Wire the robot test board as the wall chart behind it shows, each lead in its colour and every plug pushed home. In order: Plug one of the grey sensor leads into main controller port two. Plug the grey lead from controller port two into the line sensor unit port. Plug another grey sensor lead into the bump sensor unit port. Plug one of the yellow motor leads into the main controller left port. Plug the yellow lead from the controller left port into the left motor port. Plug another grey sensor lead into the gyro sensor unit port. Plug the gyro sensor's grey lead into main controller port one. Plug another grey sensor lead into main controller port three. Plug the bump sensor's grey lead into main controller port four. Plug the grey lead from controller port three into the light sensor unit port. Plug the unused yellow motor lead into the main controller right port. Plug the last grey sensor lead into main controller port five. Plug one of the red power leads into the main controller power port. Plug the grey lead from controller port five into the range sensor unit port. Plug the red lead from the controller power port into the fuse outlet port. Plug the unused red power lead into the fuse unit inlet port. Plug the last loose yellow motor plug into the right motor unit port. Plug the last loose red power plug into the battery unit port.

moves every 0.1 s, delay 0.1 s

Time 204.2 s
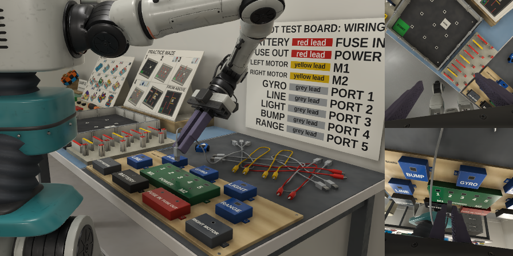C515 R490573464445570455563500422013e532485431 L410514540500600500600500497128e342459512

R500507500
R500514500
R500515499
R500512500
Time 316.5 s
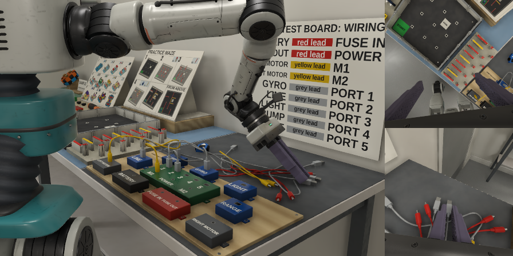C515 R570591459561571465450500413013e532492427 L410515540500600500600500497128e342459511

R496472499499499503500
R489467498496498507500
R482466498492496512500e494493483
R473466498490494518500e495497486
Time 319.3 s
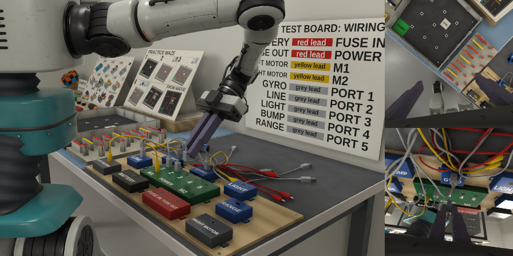C515 R496573456445571456563500422013e530488420 L410514540500600500600500497128e342459512

R501513502
R500514502
R500512501500501499500
R500511500
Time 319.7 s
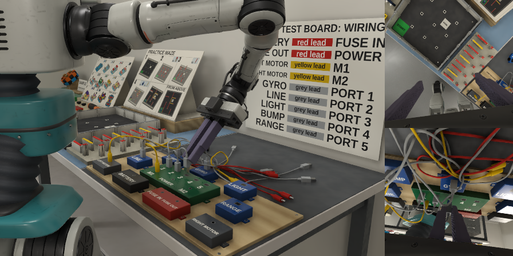C515 R496578456445570455563500422013e531490422 L410514540500600500600500497128e342459511

R500510500
R500510500
R500512500
R500514500
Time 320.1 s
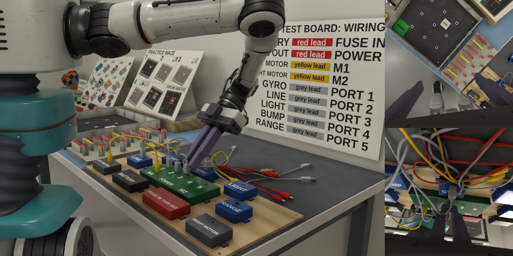C515 R496581456444570455562500422013e532491424 L410514540500600500600500497128e342459511

R499516500
R499514500
R500513500
hold
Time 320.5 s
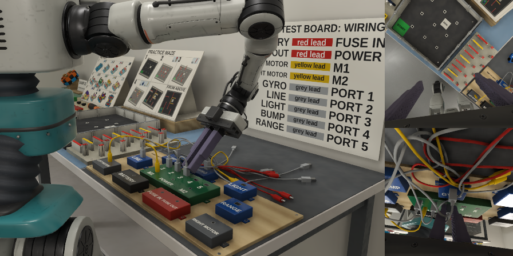C515 R496583456444569454563500422013e532492427 L410514540500600500600500497128e342459512

hold
R500508500
R500503500
R500500500
R501498501
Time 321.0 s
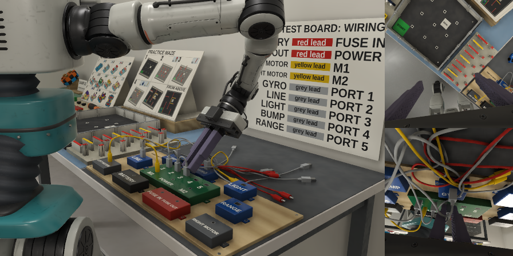C515 R496583456444569455563500422013e532492426 L410515540500600500600500497128e342459511

hold
R501498501501500500500
hold
hold
R501500501
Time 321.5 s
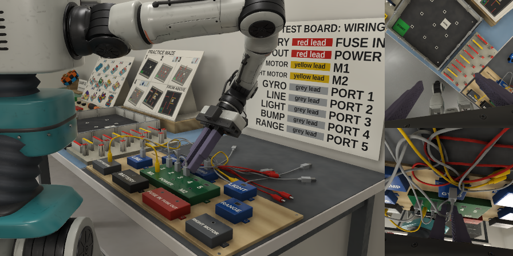C515 R496583456445571456562500422013e532491425 L410514540500600500600500497128e342459511

R501501501500500500510
R501502501500500500508
hold
hold
hold
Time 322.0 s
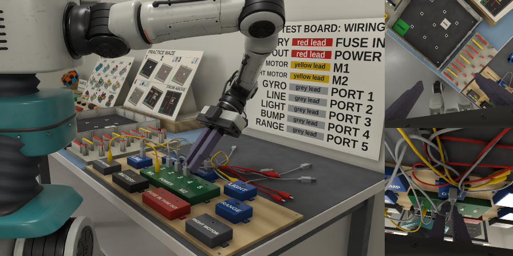C515 R496583456445570455563500422013e532491425 L410514540500600500600500497128e342459511

hold
R500499500
R503496502
R506492505
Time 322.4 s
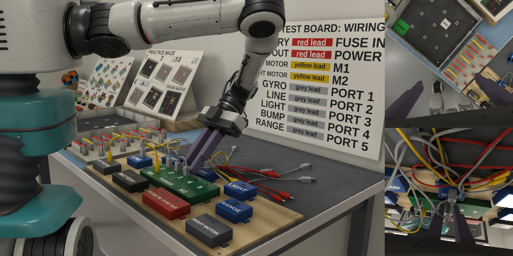C515 R496583456445571456563500422020e532491425 L410514540500600500600500497128e342459511

R512483510
R517474514501500500500
R516468516503500499500
R514466517506499498500
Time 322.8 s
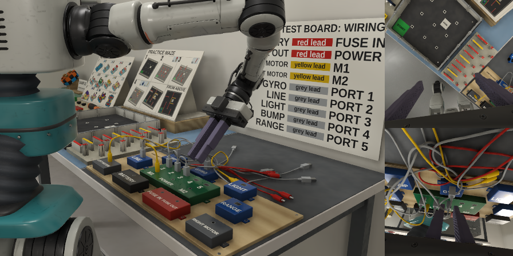C515 R501576460445571456562501422021e532491425 L410514540500600500600500497128e342459511

R512471520511498497500e497499488
R510479522515498496500e496500485
R511490526518497494500
R512498529519497492500
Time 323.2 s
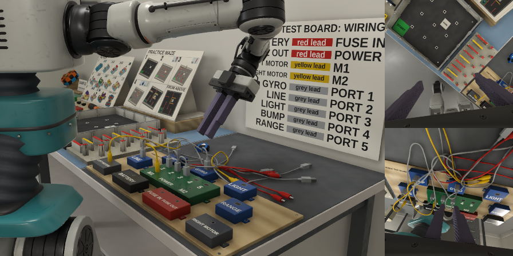C515 R507563469449580468564510424021e530490419 L410514540500600500600500497128e342459512

R513501530520496492500
R513502530520496491500
R513502530520496490500
R513501531519496490500
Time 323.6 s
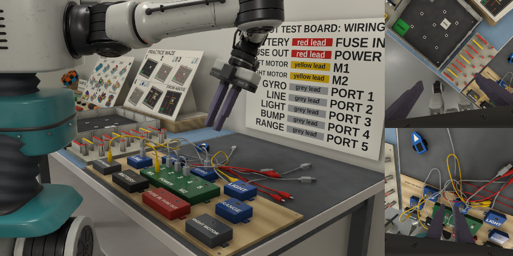C515 R512563482462592491571523433021e529489415 L410514540500600500600500497128e342459512

R513501531519495489500
R514500530519495488500
R514500530518495487500e496503489
R514500530518496487500e497506493
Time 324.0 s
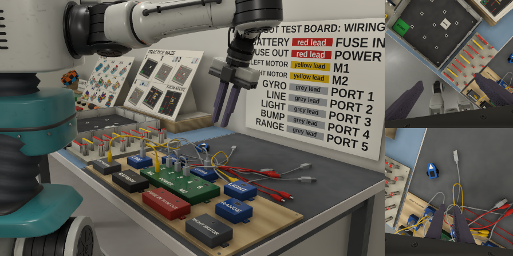C515 R518563496477596517580528447021e527489410 L410514540500600500600500497128e342459512

R514499530517496486500
R514498530517496485500
R514498530516496485500
R514499529515496485500
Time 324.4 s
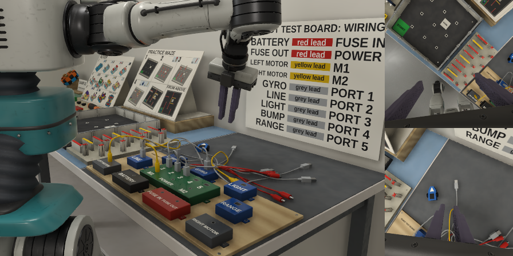C515 R524563510496591541589522459021e526491408 L410514540500600500600500497128e342459512

R514504528515497484500
R513510527514497484500
R511518523512497486500e505510510
R508525518509498489500e506516512
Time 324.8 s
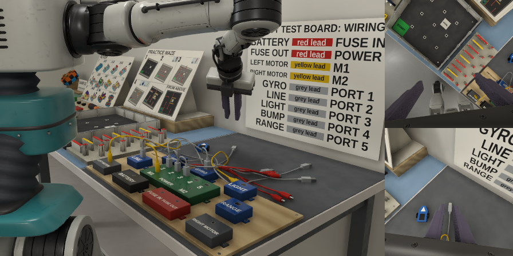C515 R531564522514579560594508468021e527491410 L410514540500600500600500497128e342459512

R505526511506500493500
R503522505503500496500
R502515502
R501509500
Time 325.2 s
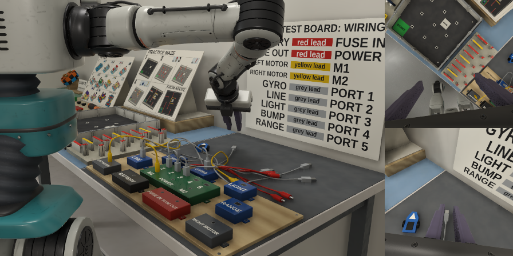C515 R533575528521571568595500470021e529497414 L410514540500600500600500497128e342459511

hold
R500501500
hold
hold
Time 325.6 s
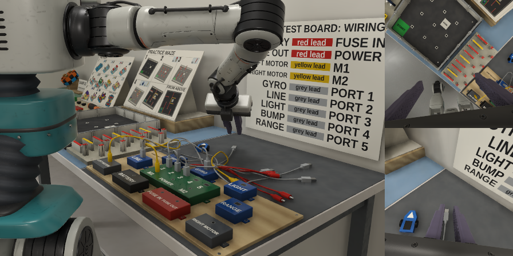C515 R533577528521570568595500470021e529497415 L410514540500600500600500497128e342459511

R500504499
R500508499500499500500
R499513500501498500500
R499519500
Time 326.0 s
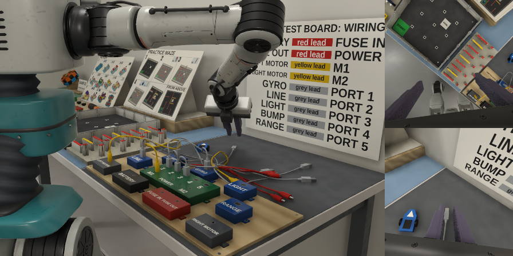C515 R533579528521571568596500471021e530498416 L410514540500600500600500497128e342459511

R499522500501499500500
R499522500
R500517500e501511504 Le500500501
R500512500e499513500
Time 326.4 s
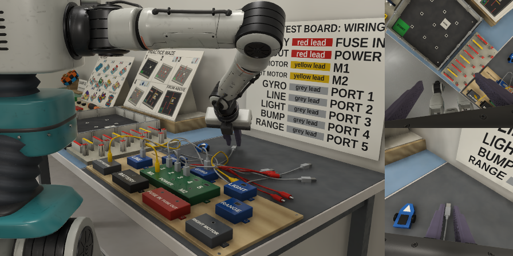C515 R532588528520569569596500473021e531501419 L410515540500600500600500497128e342459511

R500506499
R500502499
hold
R500500500500500500479
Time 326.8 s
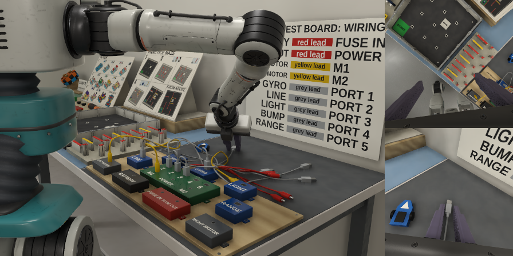C515 R532592528520570569596500472021e530504419 L410515540500600500600500497128e342459512

hold
hold
hold
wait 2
R500496500
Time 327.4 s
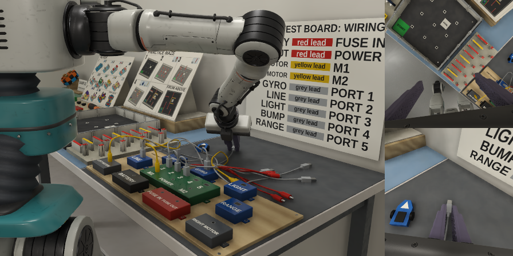C515 R532592528520569569596500472013e530504419 L410514540500600500600500497128e342459512

R500489500
R500480499499500500500
R500472496498500501500
R502468489496501504500
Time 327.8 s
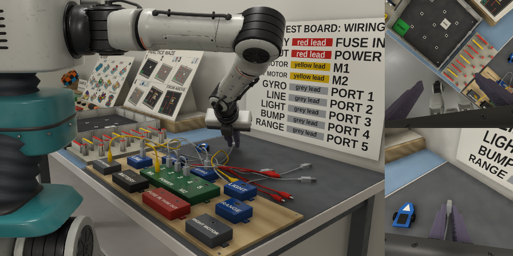C515 R532587528520570569596500472013e530502417 L410515540500600500600500497128e342459512

R503467483493501507500
R504468478490501509500
R504469474489502510500e490477484
R502473470488503511500e490487484
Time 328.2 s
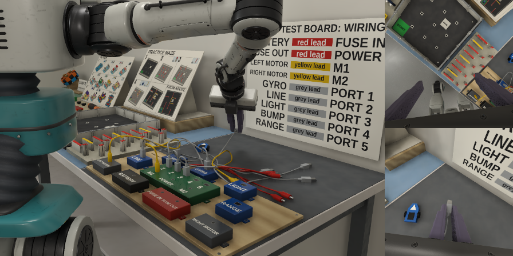C515 R534572520514578560595506470013e527490410 L410515540500600500600500497128e342459512

R501479466486503512500
R500488465485503512500
R499496466486504511500
R498500467486504510500
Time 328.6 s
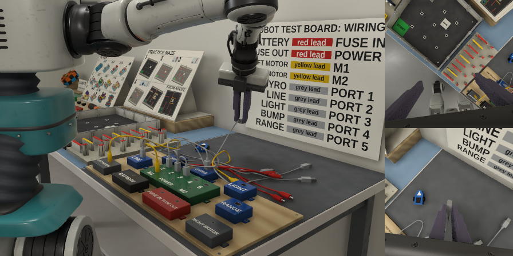C515 R535563506502590543592515464013e523485404 L410515540500600500600500497128e342459512

R497501468487504509500
R496501469488505508500
R495500470488505507500
R494500471489505506500
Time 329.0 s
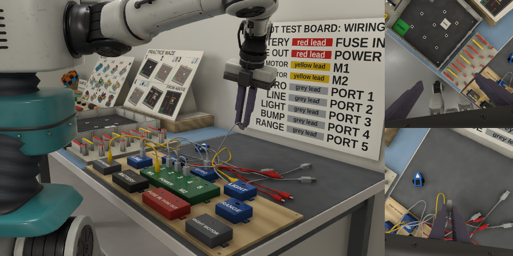C515 R533563491491596525587519455013e522483403 L410515540500600500600500497128e342459512

R492501472490505506500e497497497
R491501473490505506500e497497497
R490500474490505506500e497496497
R488500475490505507500
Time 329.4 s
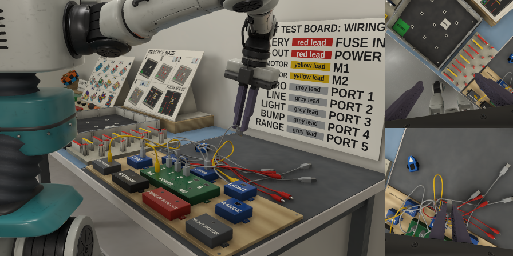C515 R530563479484598510581519445013e520480401 L410515540500600500600500497128e342459512

R486499476490505508500
R485499477489505508500
R483499478489505508500
R481499478488504508500
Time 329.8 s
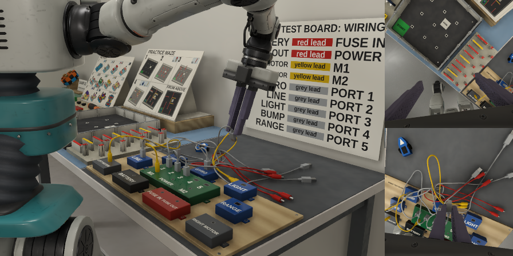C515 R524563468473596497574519436013e519478401 L410514540500600500600500497128e342459512

R480499478486504509500
R479499480485504510500
R478498481484503510500
R476498481483503509500
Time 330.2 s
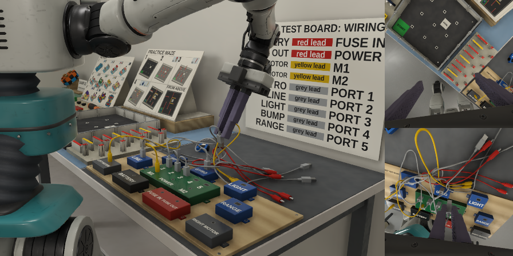C515 R515562458460589480567514427013e521477405 L410514540500600500600500497128e342459512

R476499483483503508500
R478504486485502507500
R482512489488501506500
R489518492492500504500
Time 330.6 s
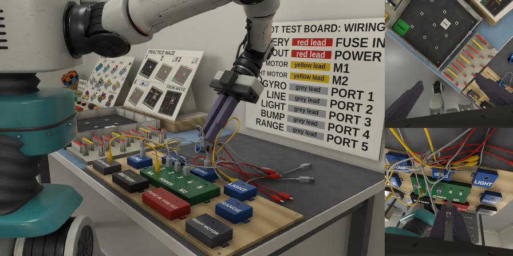C515 R505563451448576461563503423013e525477412 L410514540500600500600500497128e342459512

R494522496496500502500
R498519499
R500512500
R500506500
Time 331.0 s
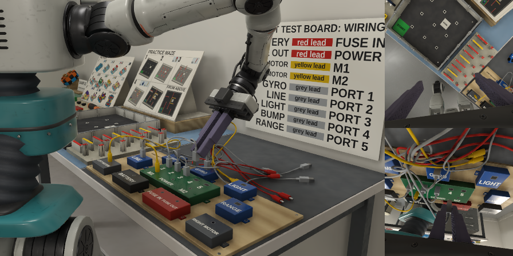C515 R502571449445570455563499422013e528481418 L410515540500600500600500497128e342459512

R500502500
hold
hold
hold
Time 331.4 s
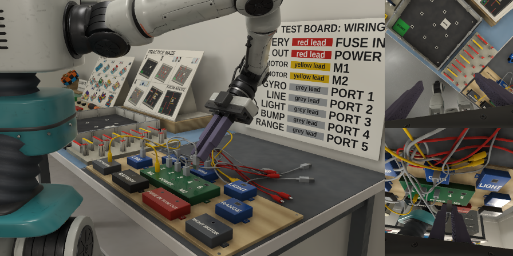C515 R502573449445571455563499422013e528481418 L410514540500600500600500497128e342459512

hold
hold
hold
hold
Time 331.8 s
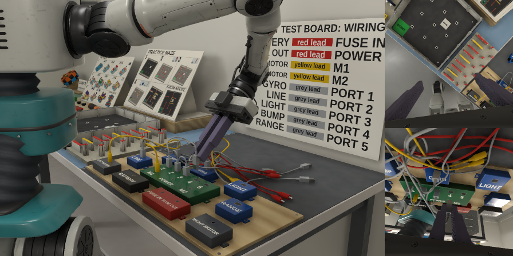C515 R502573449445571455563500422013e528481418 L410514540500600500600500497128e342459512

hold
hold
hold
R500507500
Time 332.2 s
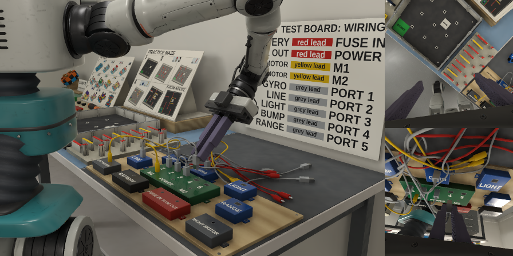C515 R502573449445571455563500422013e528481418 L410515540500600500600500497128e342459512

R499513500
R499514500
R500512499501501500500
R500511500
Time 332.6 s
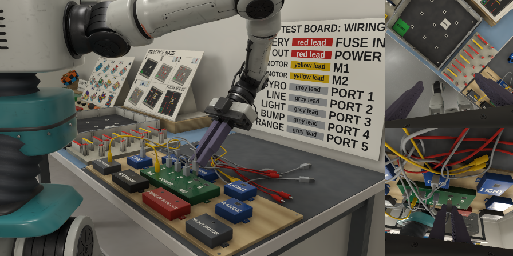C515 R501577449445570455563500422013e529483420 L410515540500600500600500497128e342459512

R500510500500500500500
R500511500
R500514500
R500514500
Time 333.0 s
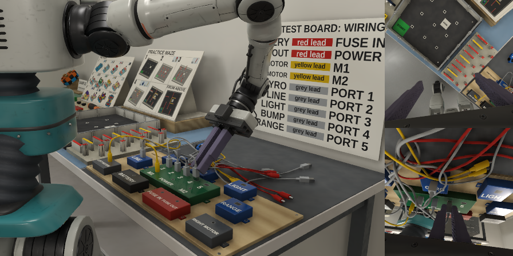C515 R501581448444570455562500422013e530485423 L410514540500600500600500497128e342459512

R500516500
R500513500
hold
hold
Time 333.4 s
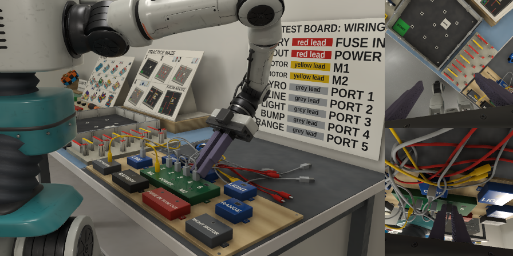C515 R502583449443568454562500422013e531486425 L410515540500600500600500497128e342459512

hold
R500508500
R500503500
R500500500
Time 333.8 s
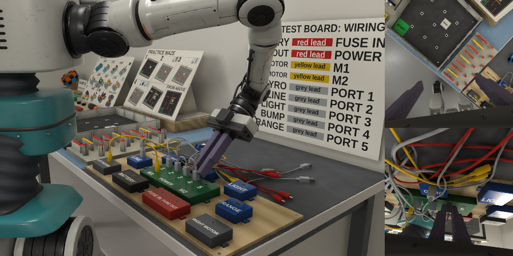C515 R502583448443569455562500422013e531486424 L410515540500600500600500497128e342459512

R500499500
R500498500
hold
hold
R500500501
